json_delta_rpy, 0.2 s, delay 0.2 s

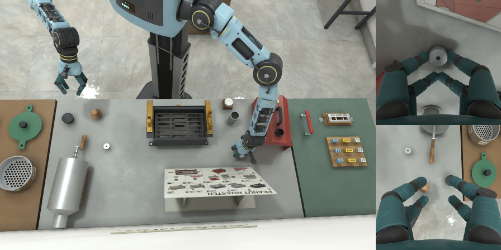R 421 -157 1079, 49 11 -87, 46 -87 15, 35, tips 19 -26 131, 19 25 131, -19 26 131, -19 -26 131. L 235 596 841, 0 0 -100, 71 -71 0, 22, tips 19 18 131, 19 -19 131, -19 -6 126, -19 6 126. Base. Camera 670 431 2026, -34 -10 -93, -47 88 8

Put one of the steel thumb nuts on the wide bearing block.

{"left": {"position": {"x": -0.2, "y": 0.6, "z": 8.8}, "grip": 0.06}}
